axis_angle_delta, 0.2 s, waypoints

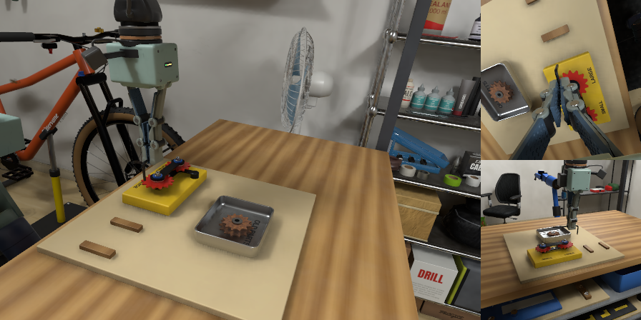R 521 66 126, 10 0 -100, -99 11 -10, 2. Base. Camera 825 -412 372, -26 88 -41, 94 33 10

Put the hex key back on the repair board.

position: -0.3 -5.4 -1.0; rotation: -0.22 -0.61 0.76 3.3; gripper: 0.0
base: 0.0 0.0 0.0
